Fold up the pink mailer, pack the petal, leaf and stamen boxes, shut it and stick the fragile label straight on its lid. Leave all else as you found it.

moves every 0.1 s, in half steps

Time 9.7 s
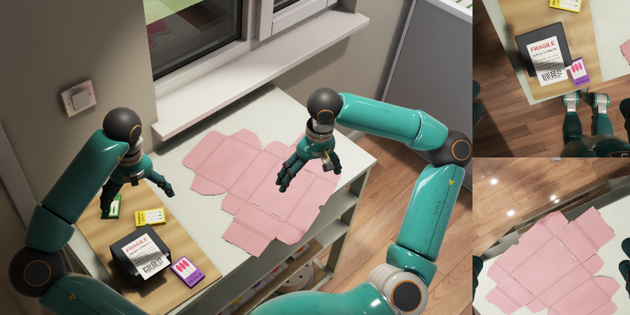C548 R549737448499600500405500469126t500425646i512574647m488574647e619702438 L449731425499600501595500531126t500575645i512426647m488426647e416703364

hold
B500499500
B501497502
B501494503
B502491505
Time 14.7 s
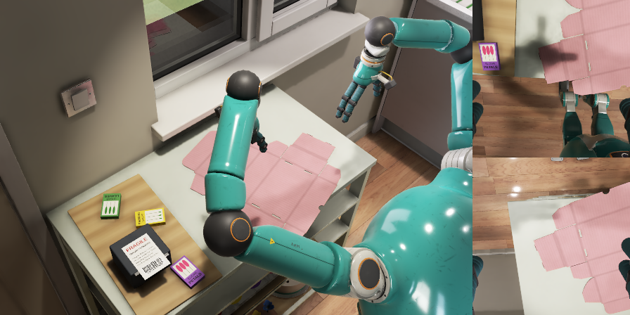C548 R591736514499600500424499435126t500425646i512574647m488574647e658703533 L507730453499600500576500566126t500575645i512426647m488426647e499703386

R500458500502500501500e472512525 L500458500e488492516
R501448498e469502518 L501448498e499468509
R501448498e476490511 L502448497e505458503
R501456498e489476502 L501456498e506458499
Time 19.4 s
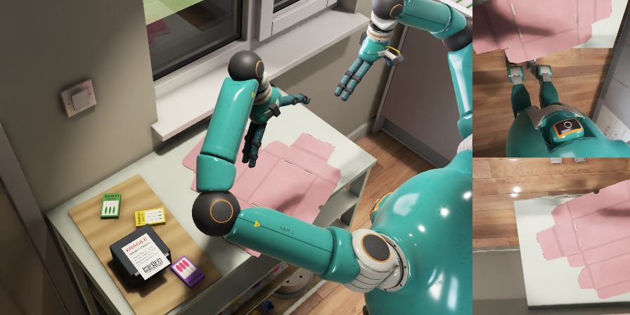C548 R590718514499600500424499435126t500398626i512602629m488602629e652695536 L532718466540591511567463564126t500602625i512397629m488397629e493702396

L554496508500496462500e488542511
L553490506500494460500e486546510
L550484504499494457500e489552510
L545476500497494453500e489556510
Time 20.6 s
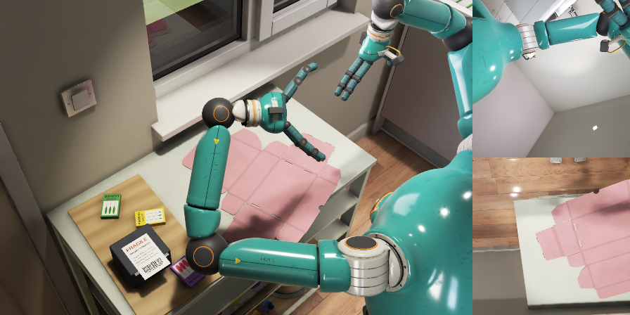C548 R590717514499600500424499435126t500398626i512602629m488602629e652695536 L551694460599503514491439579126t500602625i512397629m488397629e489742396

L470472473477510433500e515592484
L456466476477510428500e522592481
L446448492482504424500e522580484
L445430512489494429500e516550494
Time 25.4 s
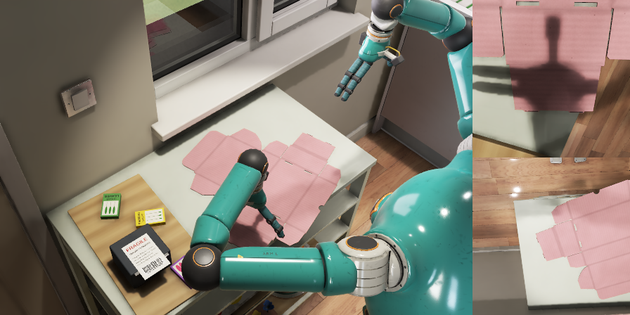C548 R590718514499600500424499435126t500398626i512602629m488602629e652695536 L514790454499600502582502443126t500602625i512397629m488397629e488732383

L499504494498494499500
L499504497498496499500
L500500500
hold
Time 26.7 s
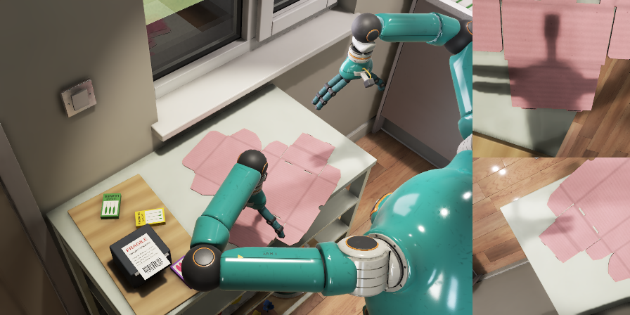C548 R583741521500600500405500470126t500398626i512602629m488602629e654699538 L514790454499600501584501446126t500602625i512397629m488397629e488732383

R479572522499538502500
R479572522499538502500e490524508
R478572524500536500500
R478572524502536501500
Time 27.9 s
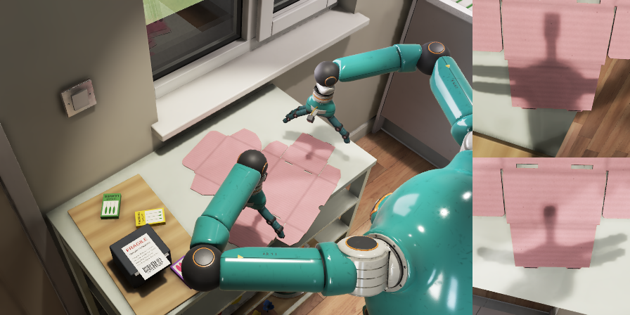C548 R569789537500600501414500552126t500398626i512601629m488602629e642720542 L514790454499600501584501446126t500602625i512397629m488397629e488732383

hold
R503498499500500500500
hold
R500504500500500500500t500504504i500495503m500495503 L500504500t500496504i500505503m500505503
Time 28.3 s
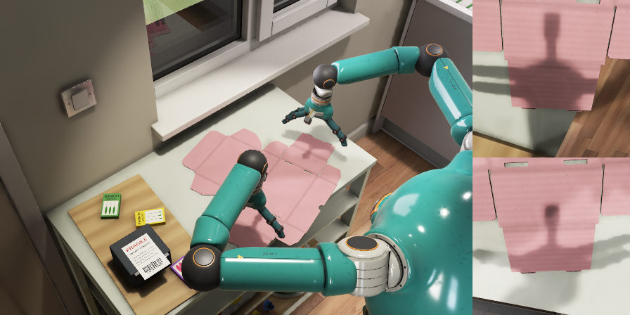C548 R568790537500600501416499554126t500398626i512601629m488602629e642721542 L514790454499600501584501446126t500602625i512397629m488397629e488732383

R498526503t500511510i500488508m500488508 L501526503t500488510i500513508m500513508
R500550504t500506505i500495504m500495504 L502550504t500494504i500504503m500504503e502518508
R503564502t500502501i500497501m500497501 L508562503t500498502i500501501m500501501
R508564498t500504503i500497501m500497501 L510560499t500496503i500503501m500503501
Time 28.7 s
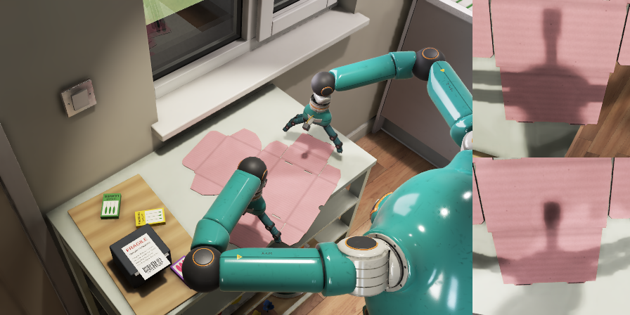C548 R568800538500600501416499554126t500405632i512594634m488594634e641726542 L514799454499600500584501446126t500595631i512404633m488404633e488736384

R508552498t500503503i500497501m500497501 L508550498t500497503i500503501m500503501
R503532499i500497502m500497502 L503532499t500496504i500503501m500503501
R501518498t500505503i500494503m500494503 L501516498t500499501
Rt500516508i500486507m500486507 L500506500t500487507i500510506m500510506
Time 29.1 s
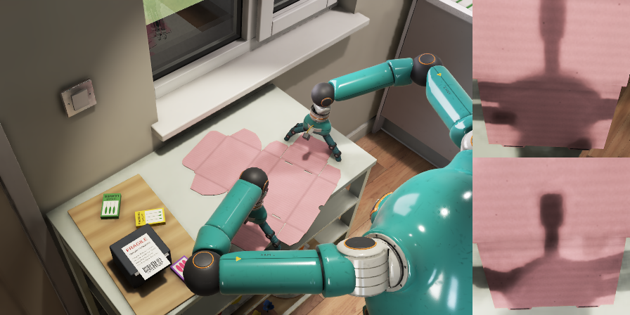C548 R569808538500600501416499554126t500409635i512590636m488590636e641730542 L515807454499600500584501446126t500592635i512408635m488408635e488740384

Rt500503502i500498501m500498501 Lt500499500i500503502m500503502
R500502500t500505503i500498502m500498502 Lt500501499
Rt500508504i500496502m500496502
Rt500508504 L500504500
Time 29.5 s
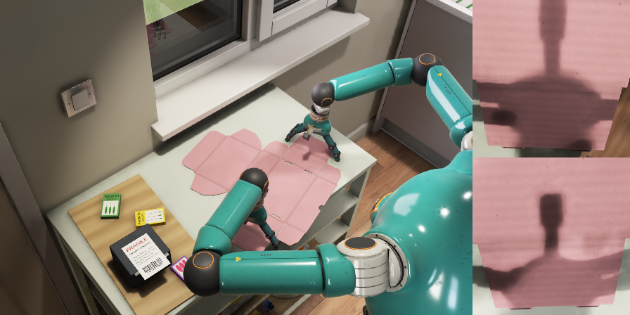C548 R569807538500600501416499554126t500412637i512587638m488587638e641730542 L515807454499600500584501446126t500589636i512411637m488411637e488740384

Rt500505503i500497501m500497501 L500508500
Rt500503502i500499501m500499501
hold
hold
Rt500502501i500499500m500499500
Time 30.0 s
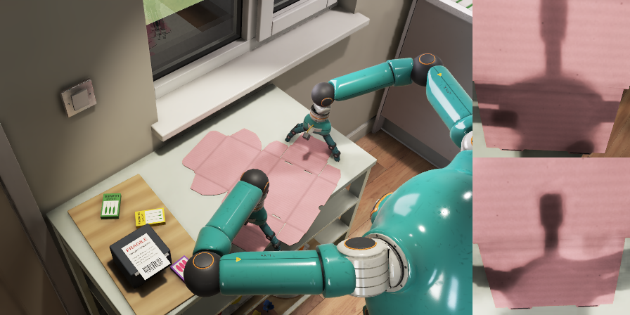C548 R569807538500600501416499554126t500412637i512586638m488586638e641730542 L516808454499600501584501446126t500590635i512411636m488411637e488741384

Rt500504502i500498501m500498501 L499502502t500498502i500504503m500504503
R493500500t500515507i500490505m500490505 L496496507t500491507i500511508m500511508
R486494500t500527511i500480509m500480509 L495490511t500490507i500512508m500512508
R488494497t500533511i500476509m500476509 L499490513t500488507i500512507m500512507
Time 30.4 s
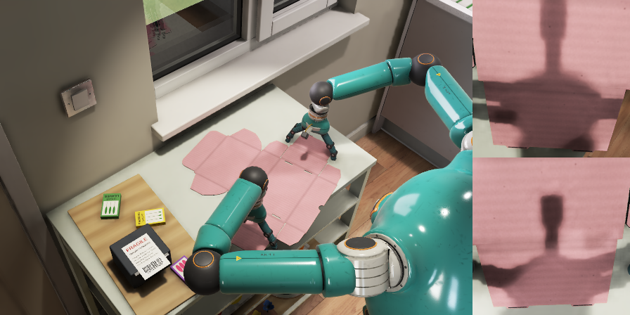C548 R568806537500600501416499554126t500423642i512576643m488576643e640730542 L515807455499600501584502446126t500582642i512418642m488418643e488740385

R493498493t500531509i500478507m500478507 L504494512i500508503m500508503
R499506490t500533508i500476507m500476507 L510496506t500481507i500516506m500516506
R506512487501502503500t500523506i500484506m500485506e506496502 L511498505500502500500t500468507i500526507m500526507
R526514481501512503500t500515504i500490504m500491504 L504500512500512500500t500465507i500529508m500529508
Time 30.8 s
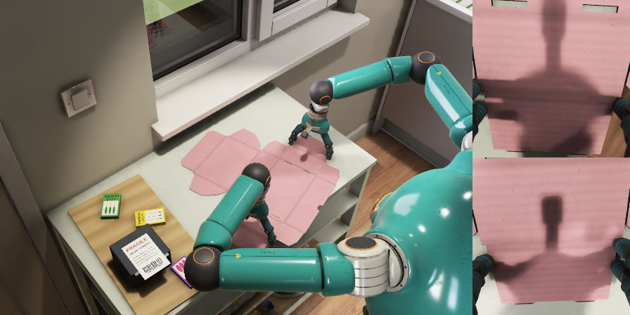C548 R568804536500600501417499555111t500437649i512565649m488566649e639728542 L516805457498600501583502445120t500567648i512428646m488431648e488741387

R549516475500520500500t500503502i500498502m500498502 L497504524498522499500t500509497i500498500m500494499
R558518473500526500500t500495498i500502499m500502499 L496506533499526497500t500512496i500495499m500492498
R559518474499528502500t500490497i500505498m500505498 L497508538499528497500t500513495i500493498m500490496
R561518472498528499500 L498506539498528499500t500509496m500493497
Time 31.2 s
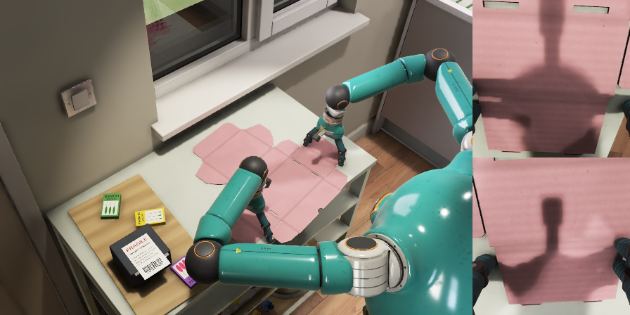C548 R580805531499600501429499570118t500434648i512570647m488570647e649726543 L515805463499600501572501431126t500579644i512422645m488423645e488742392

R557512470498524499500t500489497i500505499m500505499 L499502535500526500500t500502499
R537498479500514500500t500488496i500505499m500505499 L500490522499518497500t500497501i500502501m500499500
R514490490t500488496i500504499 L501482510t500496502i500503501m500503501
Rt500494498 L501486503i500503501
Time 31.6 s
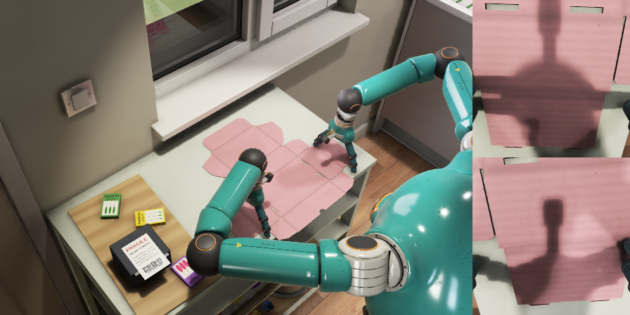C548 R586804527499600501435499576126t500421644i512576646m488576646e656725544 L515803467500600501565501424126t500577644i512423646m488423645e489742396

R500496500t500500501i500500501m500499500 Lm500504501
Rt500503501i500499500
Rt500503501 L500500500t500499500
R498488499i500499500 L500488500
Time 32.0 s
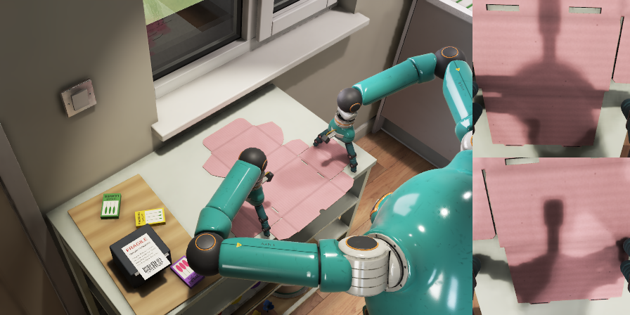C548 R586803527500600501435499576126t500424645i512575646m488575646e656725544 L515803467500600500565500424126t500576645i512424646m488426646e489741396

R498472499 L499472502
R500472500 L499474502
R501488498498502499500 L500490500
L500498500
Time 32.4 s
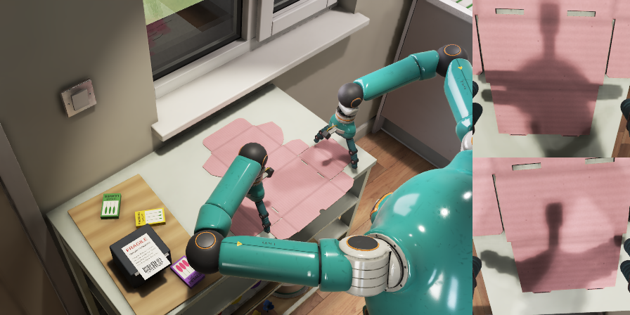C548 R586799527500600501436499577126t500424645i512575646m488575646e656723544 L515798467500600500565501424126t500576645i512424646m488426646e489739396

hold
Rt500502501i500499501m500497501 Lt500498501i500502501m500503501
R494498468506498506500t500510501i500490501m500488501 L496500521505500496500t500489501i500511501m500512501
R484492421513498513500t500512501i500488501m500487501 L490500548510500492500t500487501i500513501m500513501
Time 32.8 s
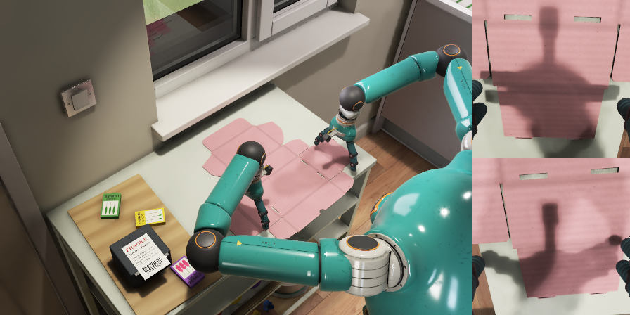C548 R585798522497600504435495576121t500430646i512570647m488567647e656723544 L514798471502600503565501424120t500569646i512431647m488433647e489740397

R479488396515500517500t500511500i500488500m500488500 L488500563512498489500t500489500i500512500m500512500
R475490394515500517500t500508499i500490499m500490499 L487500568513498487500t500492499i500510499m500510499
R474494396516498515500t500506499i500490499m500490499e416502491 L487500568515498488500t500494499i500510499m500510499
R476496397516498515500t500505500i500489500m500489500e397504479 L487498568515498488500t500495500i500511500m500510500
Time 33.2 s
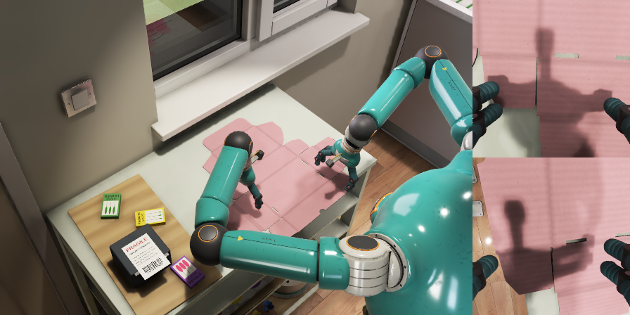C548 R580796499484597516436477573097t500441646i512556646m488554646e642723542 L512798486511599513566502425095t500558645i512445646m488446646e490743403

R477508407517500518500t500506500i500488500m500488500 L487498568515498488500t500494500i500505500m500505500
R479524422516500520500t500507500i500489500m500494500 L487500568515498488500t500493500i500505500m500504500
R482542446511500519500t500508500i500495500m500495500 L488502566515498488500t500497500i500501500m500501500
R482550469511500519500t500509500i500496500m500497500 L489500569515498488500t500493501i500510500m500510500
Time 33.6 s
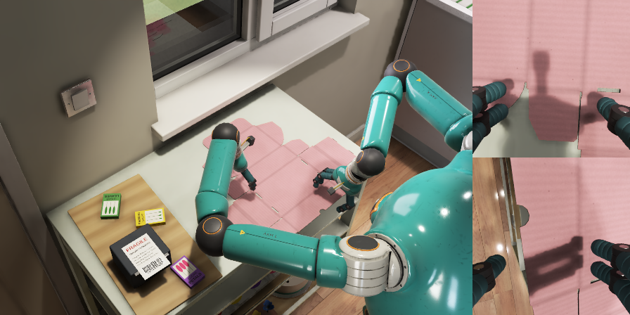C548 R575803484470591527441460570080t500449646i512545647m488545646e622730536 L509797501520595523567504426085t500553646i512450647m488451646e493746411

R478540490516500515500i500499500m500499500 L489500569514498490500t500498500i500502500m500501500
R469520511523500508500t500507500i500490500m500491500e453516473 L488502566514498490500i500502500m500502500
R476506515519500503500t500501500i500499500m500499500e467498481 L489508555511498490500t500499499i500497500m500497500
Rt500502500 L493516541507498493500i500498500m500498500
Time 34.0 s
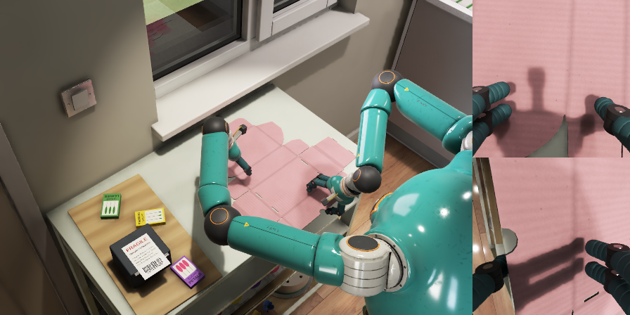C548 R569807486465585539443447563069t500455646i512540647m488541647e613736530 L507799514527591531568505427079t500550646i512453647m488454647e497749420

R499498502502500501500 L496520528504500498500
R502500501 L499524521
L497524515
L497526512
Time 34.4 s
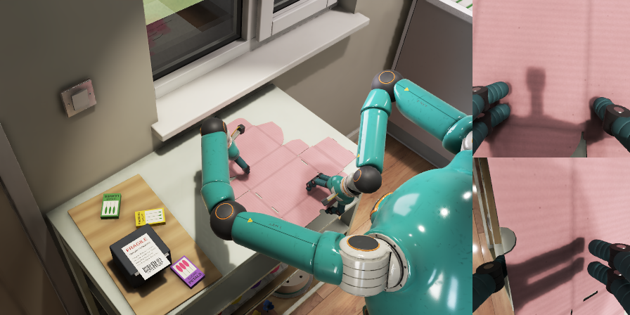C548 R570807486464585540444447563070t500456646i512543647m488543646e613736530 L506803519528590533568505427079t500549645i512452647m488453646e501751425

L499518509
L501516503
Lm500498501
L501516498
Lt500499501m500497501
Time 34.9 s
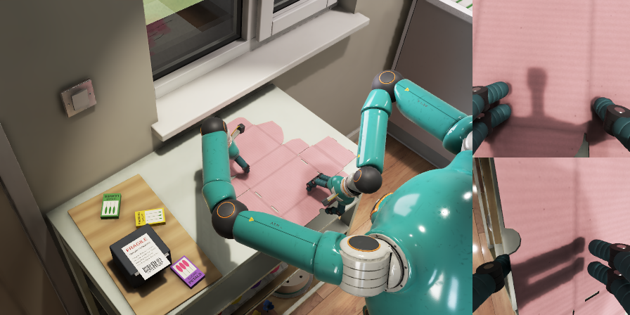C548 R570807486465585539443447563070t500456646i512543647m488543646e613736530 L506803520527590533568506427079t500549645i512452647m488453646e501751426

hold
Lm500497501
R498500503 Lm500497501
hold
Lm500496501
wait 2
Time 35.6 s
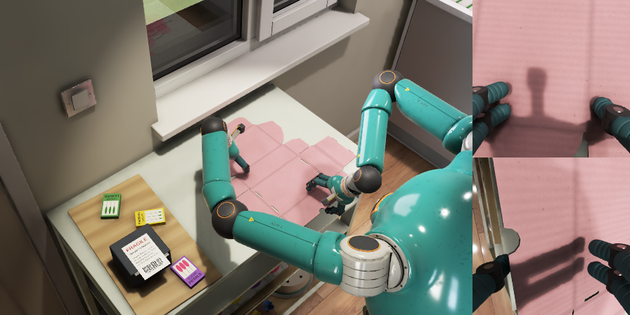C548 R570807486464585539444447563070t500456646i512543647m488543646e613736530 L506803520527590533568506427079t500549646i512452647m488453647e501751426

R494476506 L501524498m500496501
R491448511 L501530498m500495501
R489436514 L501532498
R484434518e515442507 Lt500501500
